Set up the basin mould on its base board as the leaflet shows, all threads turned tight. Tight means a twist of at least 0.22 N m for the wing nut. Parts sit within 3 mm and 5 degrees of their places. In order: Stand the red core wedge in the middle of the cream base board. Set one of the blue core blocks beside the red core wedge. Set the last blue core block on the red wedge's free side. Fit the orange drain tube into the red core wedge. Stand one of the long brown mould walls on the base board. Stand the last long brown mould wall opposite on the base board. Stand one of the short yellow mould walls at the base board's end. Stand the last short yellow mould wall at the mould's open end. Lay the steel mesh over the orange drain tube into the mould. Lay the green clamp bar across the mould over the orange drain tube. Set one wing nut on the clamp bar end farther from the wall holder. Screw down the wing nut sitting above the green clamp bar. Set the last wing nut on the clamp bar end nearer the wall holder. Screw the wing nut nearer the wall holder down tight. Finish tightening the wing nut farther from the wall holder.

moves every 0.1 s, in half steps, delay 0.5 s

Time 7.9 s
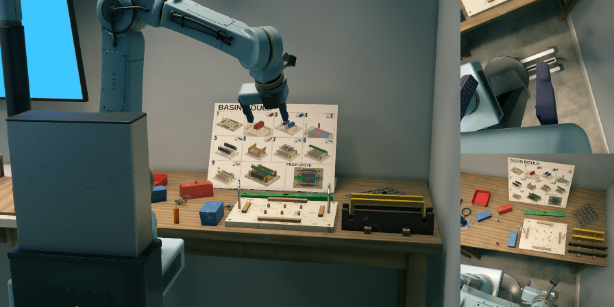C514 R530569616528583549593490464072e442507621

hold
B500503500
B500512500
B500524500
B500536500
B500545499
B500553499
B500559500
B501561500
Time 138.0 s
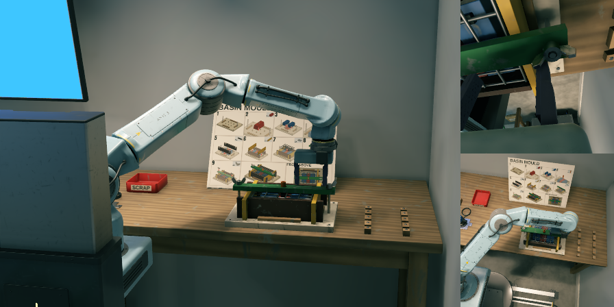C514 R562631694500600501598500479066e482563689

R510500528
R519500527
R528500516
R533502503
R533502494
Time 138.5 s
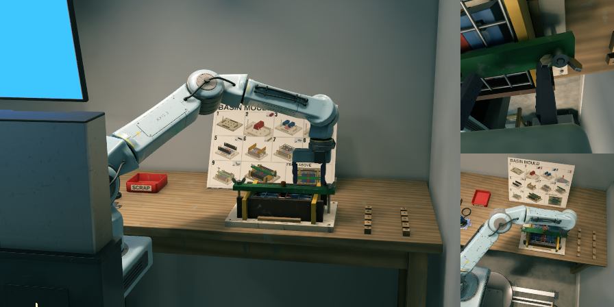C514 R561631695500600501598500479066e482564690

R527500481
R519500471
R507500468
R495502465
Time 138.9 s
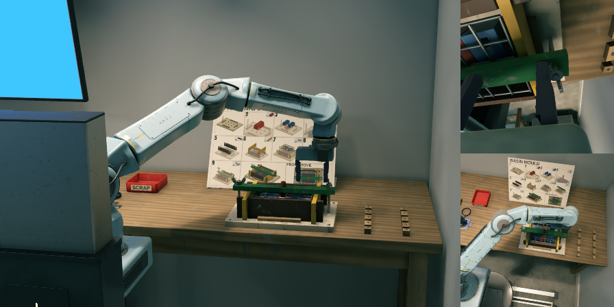C514 R566631700500600501598501479066e487570688

R483500469
R474500479
R469500491
R468500504
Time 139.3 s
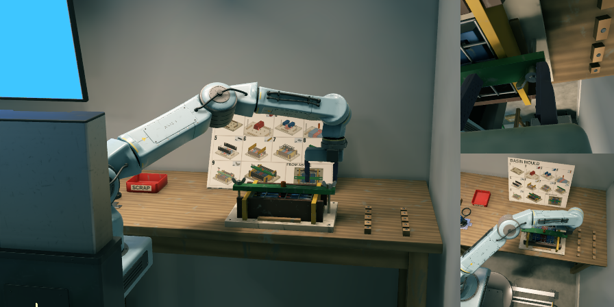C514 R571631696500600501598501479066e490571684

R469500517
R475500529
R488500534
R501500533
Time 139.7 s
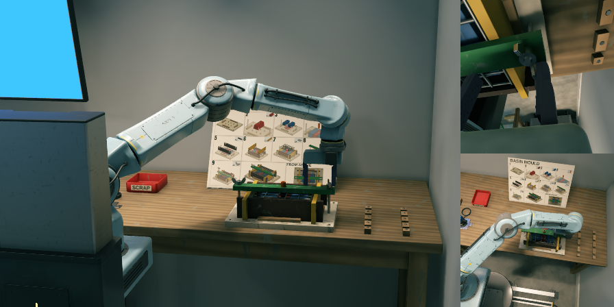C514 R567631691500600501598500479066e486565686

R515500532
R524500525
R530502510
R533502499
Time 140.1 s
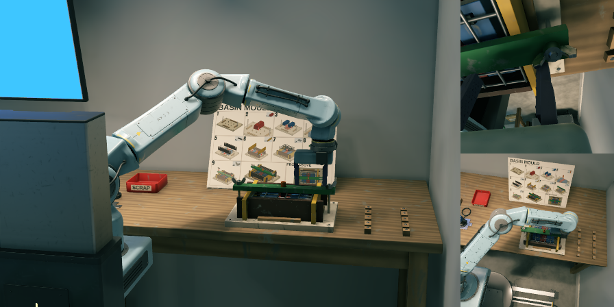C514 R561631694500600501598500479066e482563690

R529500488
R524502479
R514500482
R506500490
